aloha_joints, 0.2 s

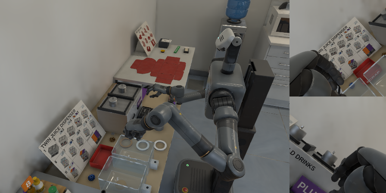R joints -16 31 -31 123 -57 -40 75, 509 -171 188, 69 -4 -72, 72 -3 70, 16, tips 17 31 124, 25 63 125, 6 63 125, -13 40 66. L joints -18 69 42 130 80 -79 11, 450 430 376, 9 -1 -100, -98 18 -9, 17, tips 17 -30 123, 25 -64 124, 6 -63 125, -13 -40 66. Torso joints 641. Base. Camera 246 1094 1115, 19 -79 -59, -97 -24 1
[-0.318, 1.202, 0.741, 2.263, 1.403, -1.386, 0.201, 0.18, 0.017, -0.030, 0.123, 0.025, -0.064, 0.124, 0.006, -0.063, 0.125, -0.013, -0.040, 0.066, -0.284, 0.535, -0.546, 2.144, -0.992, -0.704, 1.315, 0.17, 0.017, 0.031, 0.124, 0.025, 0.063, 0.125, 0.006, 0.063, 0.125, -0.013, 0.040, 0.066, 0.641, 0.000, 0.000, 0.000]

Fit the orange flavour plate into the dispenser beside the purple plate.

[-0.319, 1.201, 0.740, 2.265, 1.401, -1.385, 0.201, 0.18, 0.017, -0.030, 0.123, 0.025, -0.064, 0.124, 0.006, -0.063, 0.125, -0.013, -0.040, 0.067, -0.317, 0.666, -0.485, 2.270, -0.642, -0.803, 1.135, 0.17, 0.017, 0.031, 0.124, 0.025, 0.063, 0.125, 0.006, 0.063, 0.125, -0.013, 0.040, 0.066, 0.641, 0.000, 0.000, 0.000]
